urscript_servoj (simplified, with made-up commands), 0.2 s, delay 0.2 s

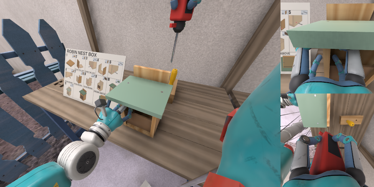R joints 67 95 -43 131 -66 97 -12, 303 -347 1280, -2 1 -100, -37 -93 0, 35, tips 0 -25 122, 26 0 122, 0 24 122, -23 0 122. L joints 36 2 -78 64 -117 -21 -70, 390 -196 988, 43 -90 0, -63 -31 71, 46, tips 0 30 123, 30 0 123, 0 -30 123, -29 0 123. Torso joints 642. Base. Head -42 38. Camera 140 -58 1249, 59 -53 -62, -67 -74 0
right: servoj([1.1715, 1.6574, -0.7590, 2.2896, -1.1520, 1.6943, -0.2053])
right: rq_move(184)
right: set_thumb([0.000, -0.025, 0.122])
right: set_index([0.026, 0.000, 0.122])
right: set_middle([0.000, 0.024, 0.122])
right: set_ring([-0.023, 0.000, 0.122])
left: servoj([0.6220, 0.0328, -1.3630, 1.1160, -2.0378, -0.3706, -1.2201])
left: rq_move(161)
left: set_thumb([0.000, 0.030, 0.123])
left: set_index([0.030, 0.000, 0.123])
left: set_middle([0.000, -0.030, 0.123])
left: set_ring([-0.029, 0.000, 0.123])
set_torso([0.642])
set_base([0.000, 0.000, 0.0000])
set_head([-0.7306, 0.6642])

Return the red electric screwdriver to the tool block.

right: servoj([1.0476, 1.7976, -0.7985, 2.0726, -1.2125, 1.6416, -0.2702])
right: rq_move(213)
right: set_thumb([0.000, 0.013, 0.092])
right: set_index([-0.023, 0.000, 0.073])
right: set_middle([0.000, -0.024, 0.073])
right: set_ring([0.024, 0.000, 0.073])
left: servoj([0.5525, 0.1412, -1.3373, 1.2749, -2.0282, -0.3347, -1.2891])
left: rq_move(162)
left: set_ring([-0.030, 0.000, 0.123])
set_base([0.000, 0.000, 0.0003])
